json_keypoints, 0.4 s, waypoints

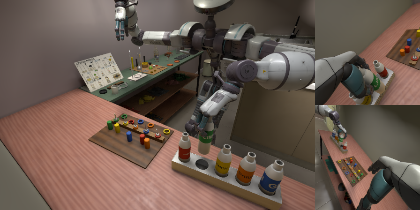R 538 -363 516, 0 0 -100, 74 68 0, 119, tips 21 -14 152, 30 130 154, 6 130 155. L 641 392 237, -1 -1 -100, -100 10 1, 44, tips 22 -26 153, 34 -91 155, 9 -89 154. Base. Camera 1130 661 677, -55 -66 -52, -75 66 -4
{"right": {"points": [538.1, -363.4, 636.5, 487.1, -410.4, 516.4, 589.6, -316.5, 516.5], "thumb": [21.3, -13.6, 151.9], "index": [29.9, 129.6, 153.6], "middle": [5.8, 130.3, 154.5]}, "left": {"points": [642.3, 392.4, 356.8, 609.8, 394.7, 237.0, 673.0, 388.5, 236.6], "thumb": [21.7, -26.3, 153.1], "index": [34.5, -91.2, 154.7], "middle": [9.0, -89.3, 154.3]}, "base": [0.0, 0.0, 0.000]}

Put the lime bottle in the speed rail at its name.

{"right": {"points": [538.5, -363.6, 636.1, 487.3, -410.5, 516.1, 589.7, -316.6, 516.1], "thumb": [21.2, -13.5, 151.9], "index": [30.0, 129.5, 153.6]}, "left": {"points": [675.0, 409.5, 327.2, 651.1, 411.3, 207.2, 699.1, 408.0, 207.2], "thumb": [24.7, -57.4, 144.1], "index": [32.1, -73.7, 150.7], "middle": [8.2, -74.7, 150.2]}, "base": [0.2, 0.0, 0.000]}
